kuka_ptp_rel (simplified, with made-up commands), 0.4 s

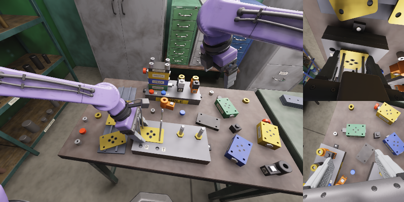R joints 141 29 61 93 -27 -126 -21, 513 -198 245, 20 -41 -89, -90 -44 0, 94. L joints 152 33 33 130 -16 -39 135, 369 61 64, -3 -47 -88, 100 -6 0, 62. Torso joints 641. Base. Camera 129 6 515, 67 5 -74, 8 -100 0

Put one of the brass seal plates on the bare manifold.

R: PTP_REL {A1 -0.06, A2 -0.01, A3 0.00, A4 -0.07, A5 -0.04, A6 0.01, A7 -0.05}
L: PTP_REL {A1 -0.12, A2 -0.08, A3 -0.02, A4 -0.04, A5 -0.02, A6 0.11, A7 -0.08}
L: GRIP(51.2)
